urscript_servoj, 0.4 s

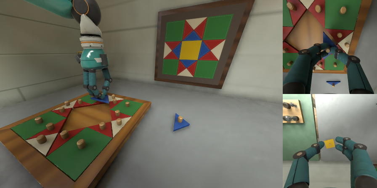R joints 90 114 -51 103 113 -104 -75, 374 -478 303, -1 -1 -100, -5 100 -1, 29, tips 0 -23 146, 12 23 147, -12 22 147. L joints 103 92 -94 125 -89 68 57, 404 309 71, 1 0 -100, 100 3 1, 4, tips 0 10 146, 12 -12 147, -12 -11 147. Torso joints 423. Base. Camera 184 41 210, 82 40 -41, 44 -90 0
servoj([1.5745, 1.9923, -0.8898, 1.7925, 1.9662, -1.8212, -1.3043]) # right
rq_move(197) # right
set_thumb([0.000, -0.023, 0.146]) # right
set_index([0.012, 0.023, 0.147]) # right
set_middle([-0.012, 0.022, 0.147]) # right
servoj([1.7965, 1.5998, -1.6406, 2.1779, -1.5588, 1.1939, 0.9893]) # left
rq_move(247) # left
set_thumb([0.000, 0.010, 0.146]) # left
set_index([0.012, -0.012, 0.147]) # left
set_middle([-0.012, -0.011, 0.147]) # left
set_torso([0.423])
set_base([0.000, 0.000, 0.0000])

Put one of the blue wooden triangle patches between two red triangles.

servoj([1.5751, 1.9926, -0.8889, 1.7933, 1.9659, -1.8223, -1.3035]) # right
rq_move(196) # right
servoj([1.7947, 1.6014, -1.6404, 2.1768, -1.5527, 1.2014, 0.9832]) # left
rq_move(254) # left
set_thumb([0.000, 0.007, 0.144]) # left
set_index([0.012, -0.010, 0.146]) # left
set_middle([-0.012, -0.009, 0.145]) # left
set_base([0.000, 0.000, -0.0001])
